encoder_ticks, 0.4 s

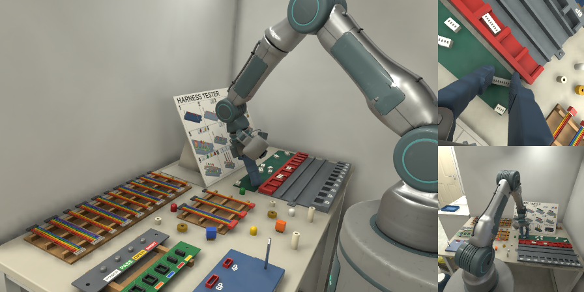R joints 22 45 100 -16 57 -38, 454 -233 21, -41 -9 -91, -44 89 11, 33. Torso joints 129. Base. Camera 165 756 466, 38 -87 -31, -90 -42 8
2298,2564,3180,1865,2699,1616,33,129,0,0,2048

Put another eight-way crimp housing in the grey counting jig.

2300,2550,3184,1871,2710,1616,25,129,0,0,2048
